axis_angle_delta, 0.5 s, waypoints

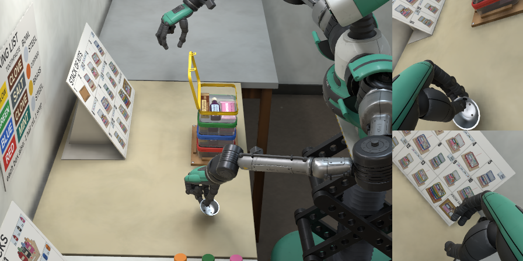R 594 -336 200, 8 3 -100, 94 34 8, 34, tips 15 22 124, 24 71 125, 7 71 125, -10 40 66, -21 39 60. L 487 303 48, 1 -1 -100, -58 81 -1, 0, tips 15 -42 124, 24 -52 126, 6 -54 125, -10 -40 63, -21 -39 57. Base. Camera 525 1580 1075, -1 -84 -54, -100 0 1

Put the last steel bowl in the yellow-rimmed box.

right position: 0.1 0.0 0.1; gripper: 3.5; thumb: 0.0 -0.1 0.0; index: 0.0 0.1 0.0; middle: 0.0 0.0 0.0; ring: 0.0 0.0 -0.1; little: 0.0 0.0 0.0
left position: -0.1 -0.6 11.6; rotation: -0.10 -0.01 1.00 10.4; thumb: 0.2 -1.4 -0.5; index: -0.2 0.7 -0.3; middle: 0.0 0.5 -0.2; ring: 0.0 -0.1 -0.6; little: 0.0 -0.1 -0.4
base: 0.0 0.0 0.0
